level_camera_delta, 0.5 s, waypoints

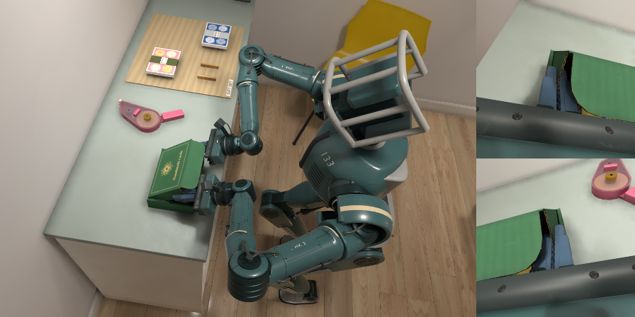R -67 1008 695, -91 40 13, 15 2 99, 2. L -91 1010 523, -91 40 12, 12 -2 99, 2. Camera 1103, 7 83 55, 100 -9 0

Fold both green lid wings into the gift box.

R500500500500500500518 L500501500500500500498
